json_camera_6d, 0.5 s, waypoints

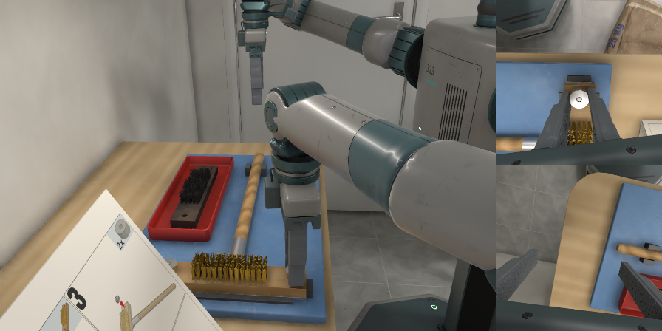R 26 -195 1156, 4 90 44, -6 44 -89, 128. L 72 162 681, 3 90 44, 4 44 -90, 27. Camera 505, -4 -90 -44
{"right": {"position": [0.026, -0.195, 1.156], "rotation": [0.997, -0.010, -0.071, -0.059, 0.445, -0.894], "gripper": 0.128}, "left": {"position": [0.072, 0.162, 0.681], "rotation": [0.998, -0.050, 0.023, 0.043, 0.440, -0.897], "gripper": 0.027}}

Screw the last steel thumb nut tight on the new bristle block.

{"right": {"position": [0.026, -0.195, 1.156], "rotation": [0.997, -0.010, -0.070, -0.059, 0.444, -0.894], "gripper": 0.128}, "left": {"position": [0.074, 0.163, 0.681], "rotation": [0.868, 0.192, -0.459, -0.496, 0.400, -0.771], "gripper": 0.010}}
